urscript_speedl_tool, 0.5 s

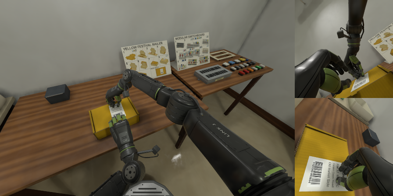R -193 491 428, -5 100 -1, -100 -5 -6, 13, tips 16 30 126, 21 58 126, 4 57 125, -13 58 122, -28 60 110. L -121 448 291, -36 50 79, 20 87 -46, 18, tips 15 -30 125, 21 -63 125, 5 -63 125, -13 -64 122, -27 -66 109. Base. Head 0 45. Camera 585, 0 71 71, 100 0 0

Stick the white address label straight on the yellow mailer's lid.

speedl(in_tool([0.036, -0.015, 0.028, 0.00, 0.00, 0.00]), a=5) # right
rq_move(255) # right
set_thumb([-0.002, 0.019, -0.004]) # right
set_index([0.000, 0.000, 0.000]) # right
set_middle([0.000, 0.000, 0.000]) # right
set_ring([0.000, 0.000, 0.000]) # right
set_little([0.000, 0.000, 0.000]) # right
speedl(in_tool([0.003, 0.001, -0.005, 0.00, 0.00, 0.00]), a=5) # left
rq_move(207) # left
set_thumb([0.000, 0.000, 0.000]) # left
set_index([0.000, 0.000, 0.000]) # left
set_middle([0.000, 0.000, 0.000]) # left
set_ring([0.000, 0.000, 0.000]) # left
set_little([0.000, 0.000, 0.000]) # left
set_base([0.000, 0.000, 0.000])
set_head([0.00, 0.00])
